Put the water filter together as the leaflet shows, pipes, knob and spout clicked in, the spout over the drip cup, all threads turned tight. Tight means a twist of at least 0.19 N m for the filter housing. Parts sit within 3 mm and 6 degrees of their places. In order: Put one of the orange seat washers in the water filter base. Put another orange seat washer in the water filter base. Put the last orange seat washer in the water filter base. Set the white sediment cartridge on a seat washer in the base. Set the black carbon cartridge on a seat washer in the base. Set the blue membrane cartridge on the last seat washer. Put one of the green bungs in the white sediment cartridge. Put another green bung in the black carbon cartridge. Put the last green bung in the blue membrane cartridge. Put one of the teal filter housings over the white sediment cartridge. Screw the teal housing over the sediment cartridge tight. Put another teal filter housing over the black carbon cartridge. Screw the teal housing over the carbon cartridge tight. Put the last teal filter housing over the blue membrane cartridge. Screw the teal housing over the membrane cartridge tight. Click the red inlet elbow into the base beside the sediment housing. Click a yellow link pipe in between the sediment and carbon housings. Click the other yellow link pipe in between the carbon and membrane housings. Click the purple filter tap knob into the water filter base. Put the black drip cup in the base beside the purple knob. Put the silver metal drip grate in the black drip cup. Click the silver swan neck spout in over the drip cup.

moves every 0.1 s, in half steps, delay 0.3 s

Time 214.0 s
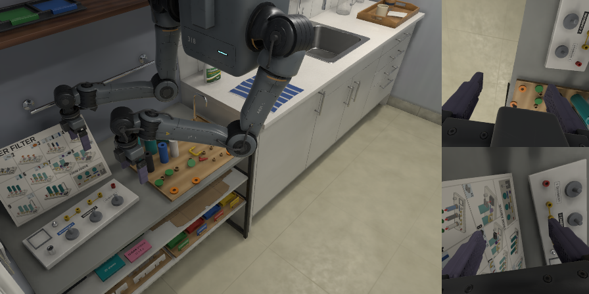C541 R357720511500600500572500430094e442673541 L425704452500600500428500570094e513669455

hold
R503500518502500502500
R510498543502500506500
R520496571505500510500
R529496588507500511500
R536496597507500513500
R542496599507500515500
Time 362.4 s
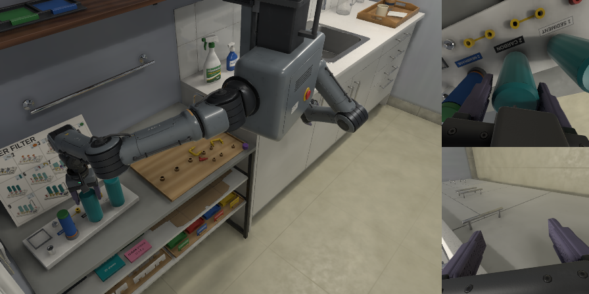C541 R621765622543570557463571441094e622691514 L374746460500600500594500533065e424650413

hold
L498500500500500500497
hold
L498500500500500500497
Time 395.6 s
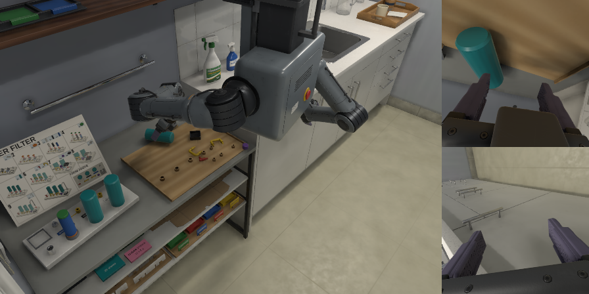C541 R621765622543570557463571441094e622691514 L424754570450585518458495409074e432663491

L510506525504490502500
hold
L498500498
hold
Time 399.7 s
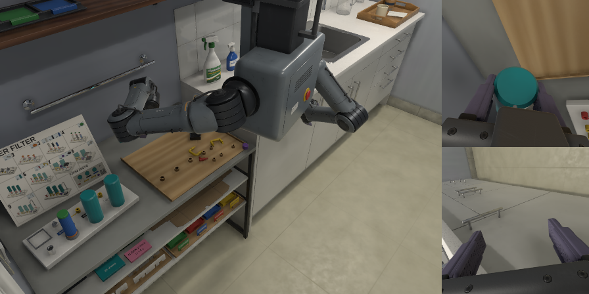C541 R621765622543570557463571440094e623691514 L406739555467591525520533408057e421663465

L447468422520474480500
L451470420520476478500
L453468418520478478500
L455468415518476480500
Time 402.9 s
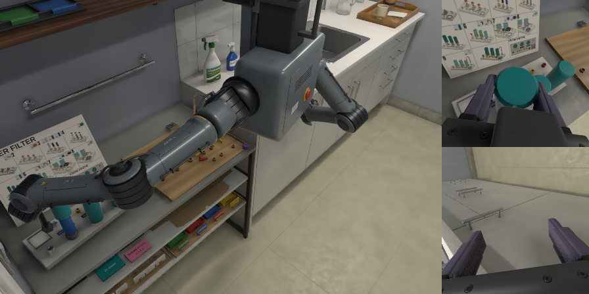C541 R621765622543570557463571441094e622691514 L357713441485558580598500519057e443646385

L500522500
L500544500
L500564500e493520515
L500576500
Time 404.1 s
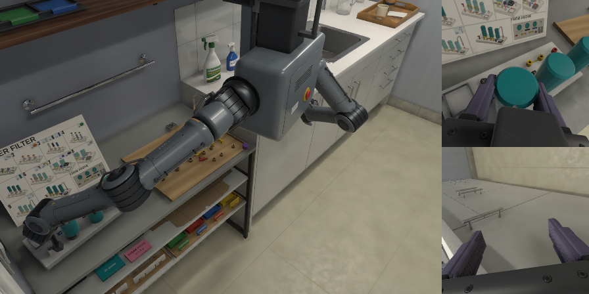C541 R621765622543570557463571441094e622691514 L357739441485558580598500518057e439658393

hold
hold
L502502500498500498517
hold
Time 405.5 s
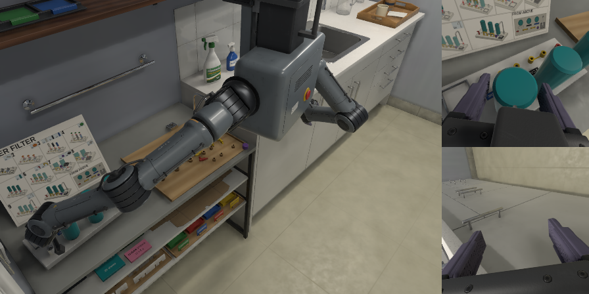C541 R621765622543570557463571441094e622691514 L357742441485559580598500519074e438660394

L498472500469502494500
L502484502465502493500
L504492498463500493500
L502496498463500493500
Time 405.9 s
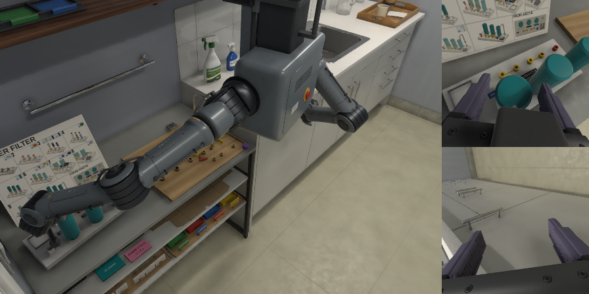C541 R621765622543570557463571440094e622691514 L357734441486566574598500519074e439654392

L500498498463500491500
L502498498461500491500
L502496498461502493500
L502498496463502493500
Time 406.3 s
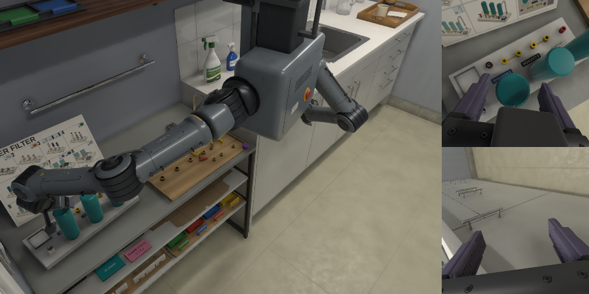C541 R621765622543570557463571440094e622691514 L357732441490584553598500518074e436649394

L500500496463500493500
L500502498463500493500
L502504498463500493500e468486553
L502510498469500494500
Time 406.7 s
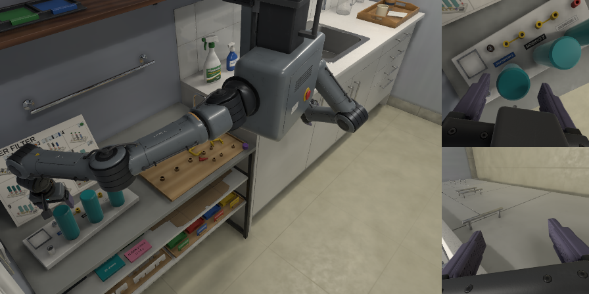C541 R621765622543570557463571441094e622691514 L357732440495596527598500518074e430648401

L498514498480500496500
L502528498490498497500e488500525
L500536500
L500540500
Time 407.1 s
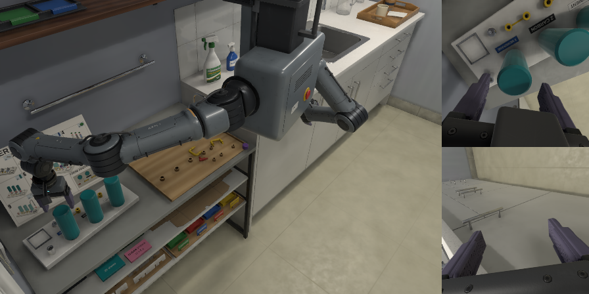C541 R621765622543570557463571441094e622691514 L357733439499600503598500518074e424646411

L502544500
L500536500
L500524500
L500512500
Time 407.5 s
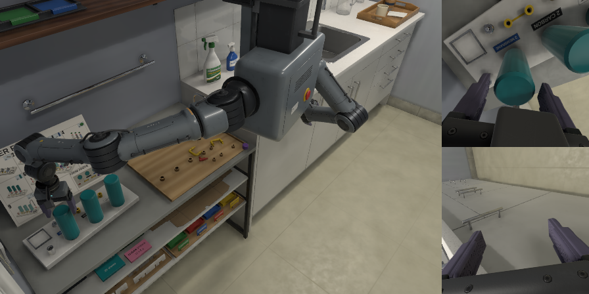C541 R621765622543570557463571441094e623691514 L357741439500600500598500519074e422648416

L500504500
hold
L500498500500502500497
hold
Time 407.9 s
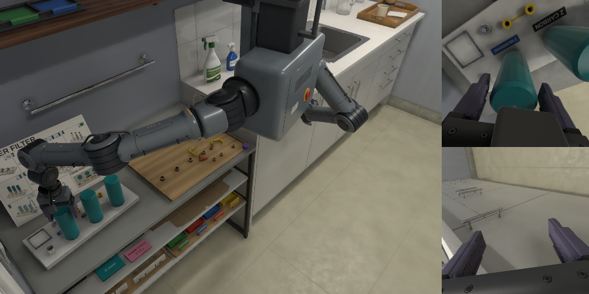C541 R621765622543570557463571441094e623691514 L358746439500600501598500519074e422650417

hold
L500500500500498500497
hold
L500500500500500500497
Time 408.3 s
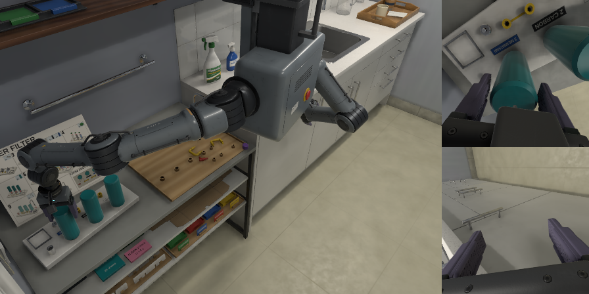C541 R621765622543570557463571441094e623691514 L357745439500600501598500518071e422650417

hold
L500500500500500500497
hold
L500500500500500500497
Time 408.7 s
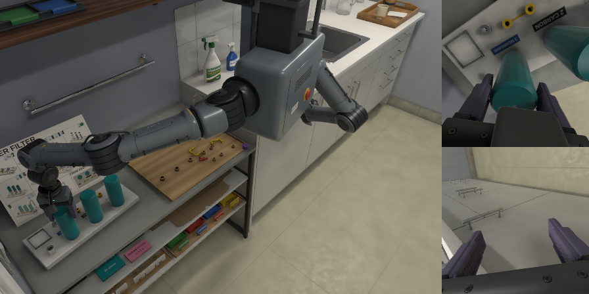C541 R621765622543570557463571441094e623691514 L357745439500600501598500518066e422650417

hold
L502500500500500500497
hold
L502500500500500500497
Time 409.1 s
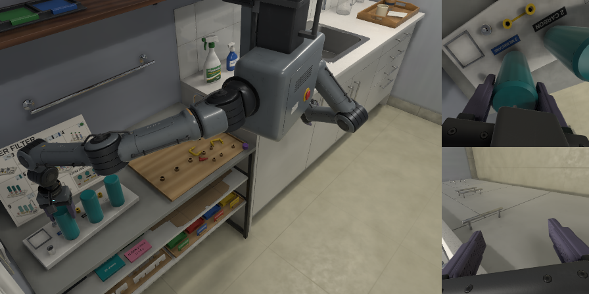C541 R621765622543570557463571441094e623691514 L357745439500600501598500518060e422650417

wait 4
L502502500500516500500
L502502500500536500500
L502502500500568500500
L502502500500594500500
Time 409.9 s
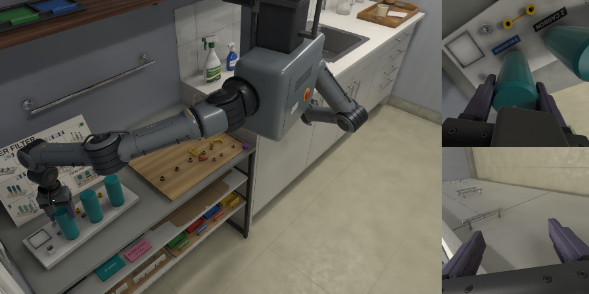C541 R621765622543570557463571441094e623691514 L357745439500600501598500518058e422650417

L502502500500606500500
L502502500500608500500
L502502500500608502500e496482498
L502502500500610502500
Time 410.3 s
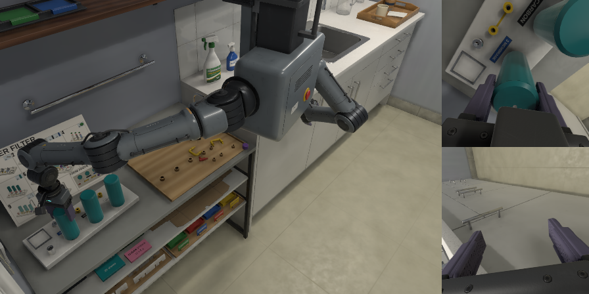C541 R621765622543570557463571441094e623691514 L357745439500600501596500471058e422649418

L502502500500610500500
L502502500500608500500
L502502500500608500500
L502500500500608500500
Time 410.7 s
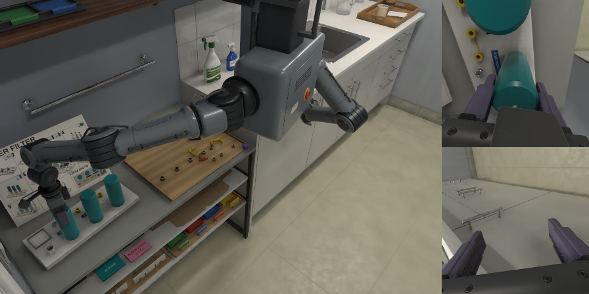C541 R621765622543570557463571441094e622691514 L357746439500600500543500410058e421646418

L502500500500608500500
L502500500500608500500
L502500500502610500500
L502500500502610500500e500492500
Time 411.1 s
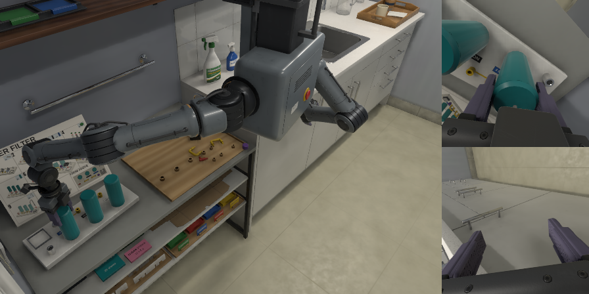C541 R621765622543570557463571441094e622691514 L357746439500600500464500407058e421644419

L502500500500608500500
L502500500500608500500
L502500500502608500500
L502500500500600500500
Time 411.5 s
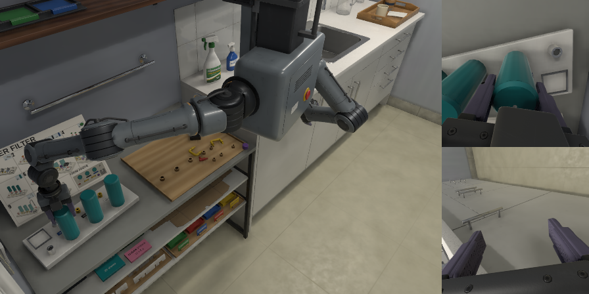C541 R621765622543570557463571441094e622691514 L357746439500600500407500464058e420641420

L502500500500564500500
hold
hold
hold
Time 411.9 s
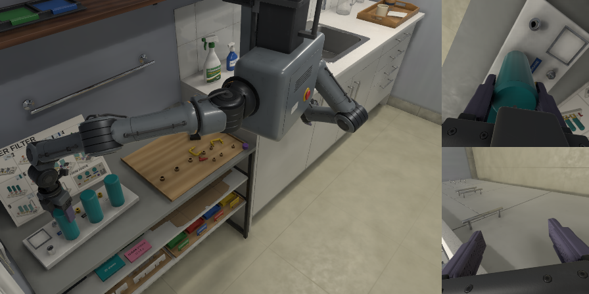C541 R621765622543570557463571441094e623691514 L357746439500600500406500533058e420638421

L502498500500500500510
hold
hold
hold
hold
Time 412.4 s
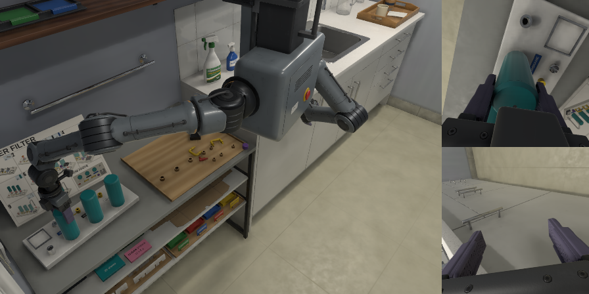C541 R621765622543570557463571441094e622691514 L357746439500600500414500551058e420638421

hold
L500500502500476500500
L500500500500434500500
L500502500500406500500
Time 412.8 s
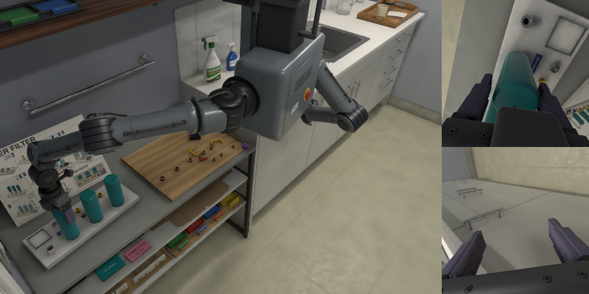C541 R621765622543570557463571441094e623691514 L358746439500600500414500551068e420638421

L500500500500398500500
L500500500500398500500
L498500500500398500500
L500500500500398500500
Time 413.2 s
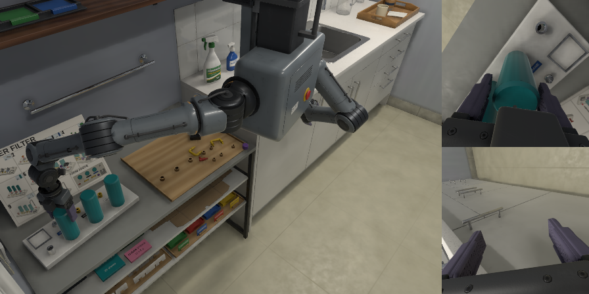C541 R621765622543570557463571441094e623691514 L358746439500600500401500511068e420640420

L500500500500400500500
L500500500500400500500
L500500500500398500500
L500500500500398500500
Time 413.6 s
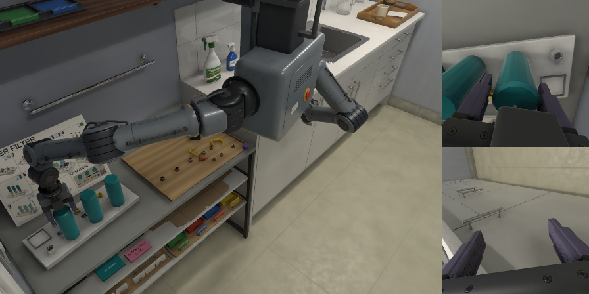C541 R621765622543570557463571441094e623691514 L358746439500600500422500438068e421643419

L498500500500398500500
L500500500500398498500
L500500500500398498500
L500500500500398500500
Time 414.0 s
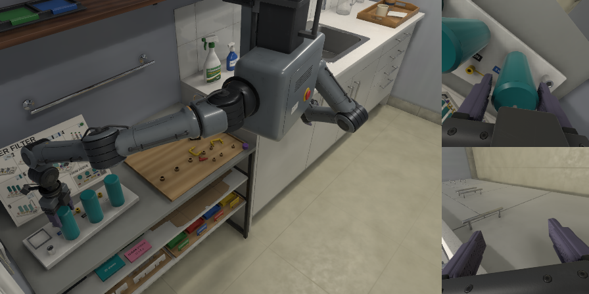C541 R621765622543570557463571441094e623691514 L357746439500600500487500401068e421646417

L500500500500398500500
L502500500500398500500
L500500502500400500500
L500500500500398498500e500504504
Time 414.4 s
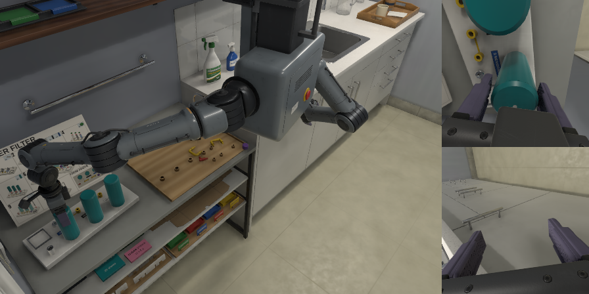C541 R621765622543570557463571441094e623691514 L357746439500600501560500420068e422650417

L500500500500398498500
L498500500500398500500
L500500500500398500500
L502500500500398500500
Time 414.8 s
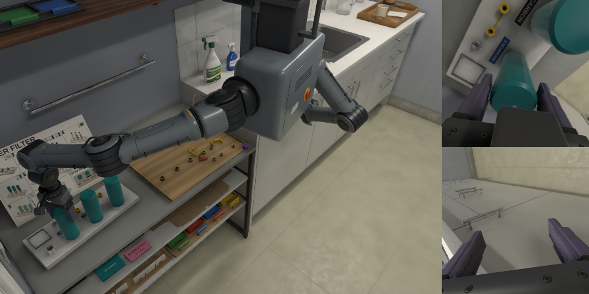C541 R621765622543570557463571441094e623691514 L358746439500600501599500485068e422652417

L500500500500398500500
L500500500500398498500
L500500500500398498500
L500500500500422500500
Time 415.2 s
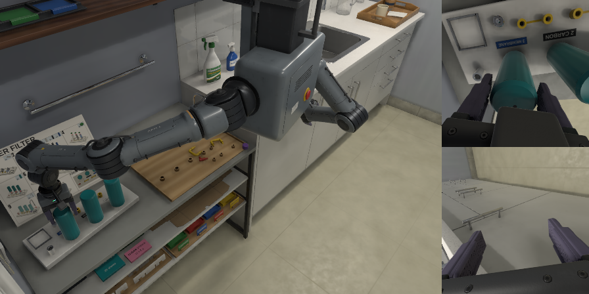C541 R621765622543570557463571441094e622691514 L358746439500600501581500559068e423654417

L500502500500462500500
L500500500
hold
L500500500500502500497
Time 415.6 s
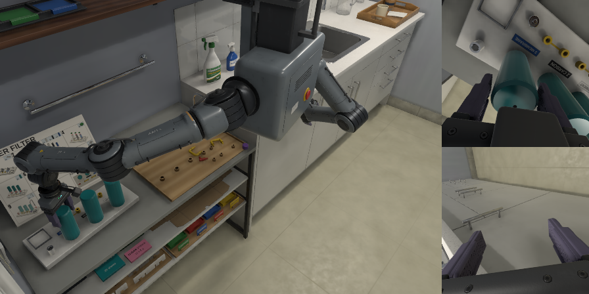C541 R621765622543570557463571441094e622691514 L357746439500600501523499597068e423656417

hold
hold
hold
L500500500500500500497
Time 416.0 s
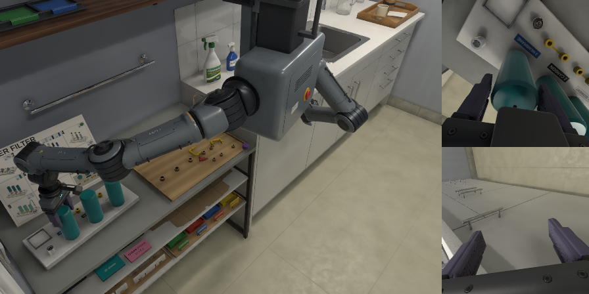C541 R621765622543570557463571441094e622691514 L357746439500600500519500598068e423656417

hold
L500500500500500500497
hold
L500500500500500500497
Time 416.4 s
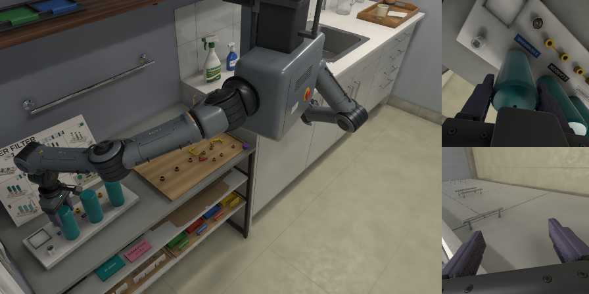C541 R621765622543570557463571441094e622691514 L357746439500600501520499598063e423656417

hold
L500500502500500500497
hold
L500500500500508500500
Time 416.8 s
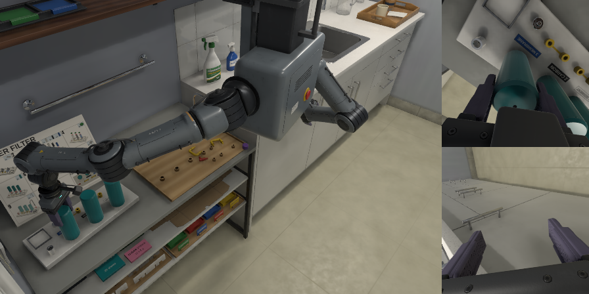C541 R621765622543570557463571441094e622691514 L357746439500600500519500598059e423656417

L500502500500524500500
L500504500500550500500
L500504502500580500500
L500504502500600500500e496486502
L500504502500608500500
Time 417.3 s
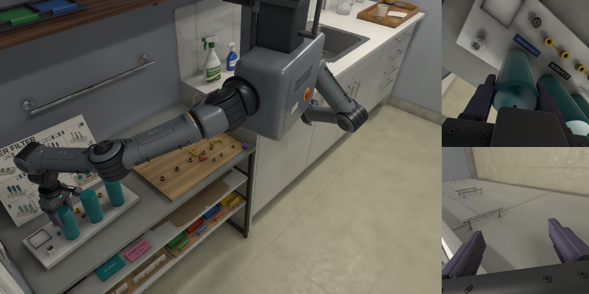C541 R621765622543570557463571441094e622691514 L357746439500600500524500597059e423656417

L502502502500610500500
L502502502500610500500
L502502502500610500500
L502502502500608502500
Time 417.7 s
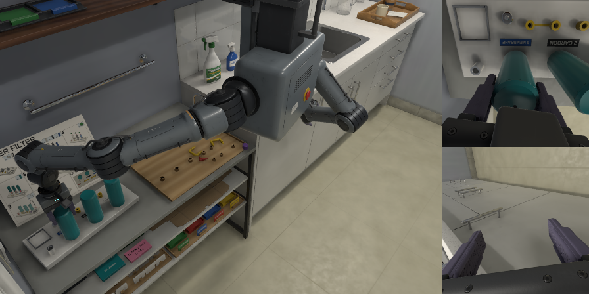C541 R621765622543570557463571440094e622691514 L357746439500600501582499557059e423654417

L502502502500608502500
L502502502500608500500
L502502502500608500500e498482502
L504502502500608500500
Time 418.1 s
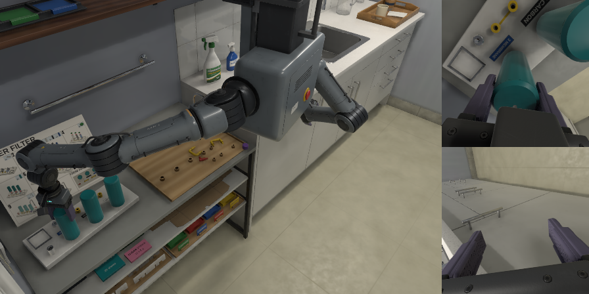C541 R621765622543570557463571441094e622691514 L357746439500600501598500478058e422652418

L504500500500610500500
L504500500500610500500
L502500500500608500500
L502500500500608500500
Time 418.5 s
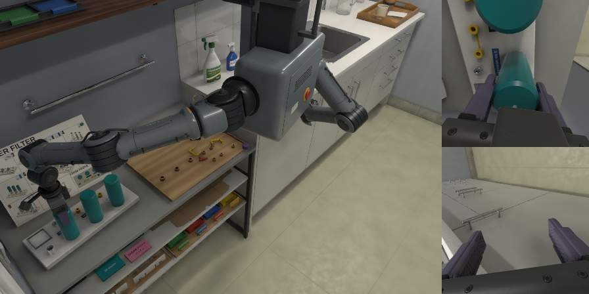C541 R621765622543570557463571441094e622691514 L357746439500600500551500414058e422649418

L502500500500608502500
L502500500500608500500
L502500500500608500500
L502500500500608500500
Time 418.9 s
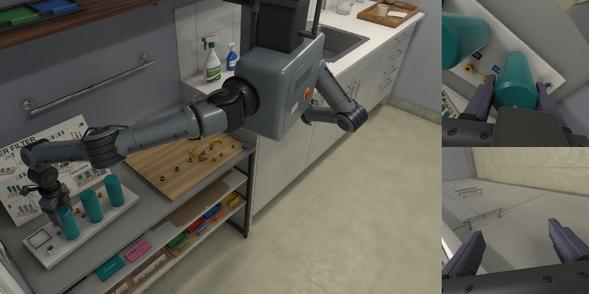C541 R621765622543570557463571441094e622691514 L357746439500600500482500402058e421646419

L502500500500608500500e498478504
L502500500502606500500
L502498500502606500500
L502498500500608500500
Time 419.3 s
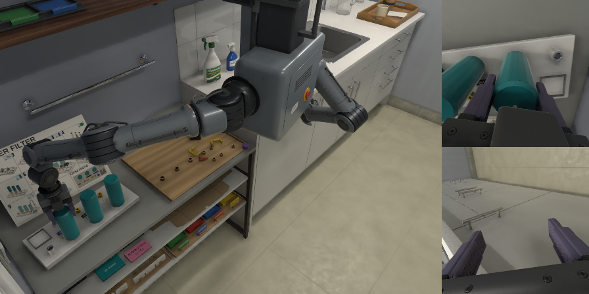C541 R621765622543570557463571441094e622691514 L357746439500600500416500446058e421644419

L502498500500584500500
L502498500500540500500
hold
hold
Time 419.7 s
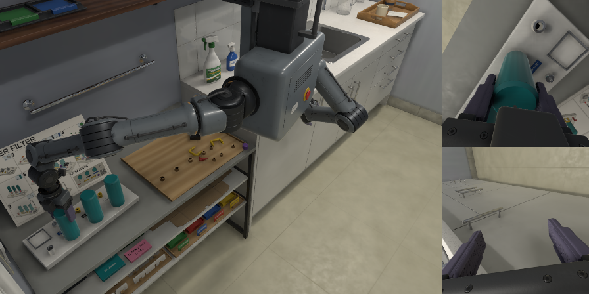C541 R621765622543570557463571441094e622691514 L357746439500600500403500524058e420640421

hold
L502498500500498500510
hold
hold
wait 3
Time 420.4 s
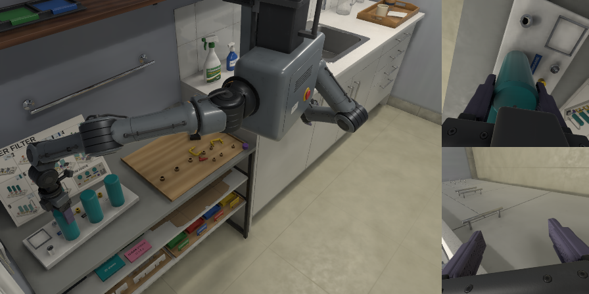C541 R621765622543570557463571441094e622691514 L357746439500600500414500551058e420639421

L498500500500480500500
L498500500500440500500
L500500500500410500500
L500500500500400500500
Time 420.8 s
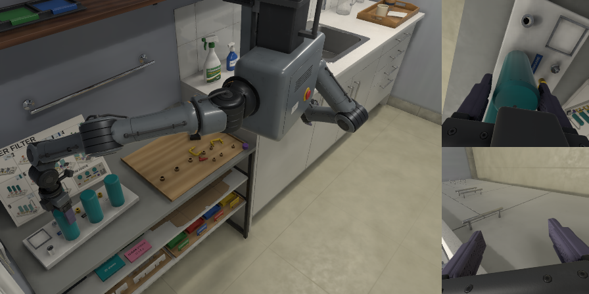C541 R621765622543570557463571441094e622691514 L358746439500600500413500549068e420639421

L500500498500398500500
L500500498500398500500
L500500500500398500500
L500500502500398500500
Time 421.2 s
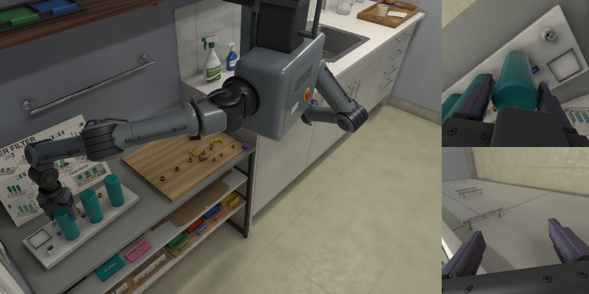C541 R621765622543570557463571441094e622691514 L357746439500600501401500484068e420642419

L500500500500398498500
L500500500500398498500
L500500500500398500500
L500500500500398500500e502506496
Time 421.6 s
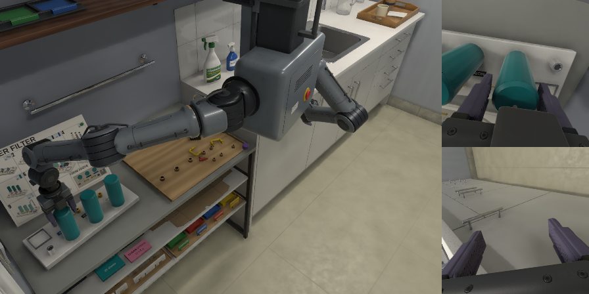C541 R621765622543570557463571441094e622691514 L357746439500600501441500419068e421645418

L500500500500398500500
L500500502500400500500
L500500500500400498500
L500500498500398498500
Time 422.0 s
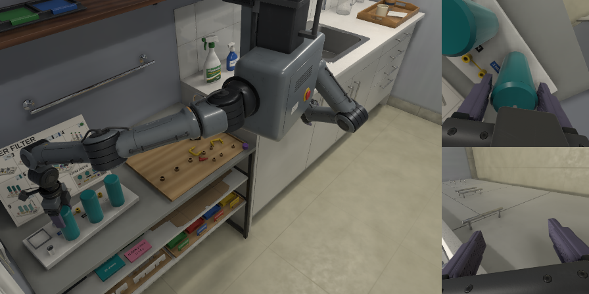C541 R621765622543570557463571441094e622691514 L357746439500600501515501401068e422648418

L500500500498398500500
L500500500498398500500
L500500500500398500500
L500500500500398500500
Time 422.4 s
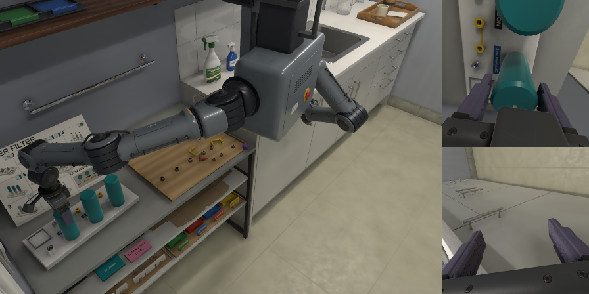C541 R621765622543570557463571441094e623691514 L357746439500600501579500439068e422650418

L500500500500398500500
L502502500500398500500e500506500
L500502500500398500500
L500500500500398500500
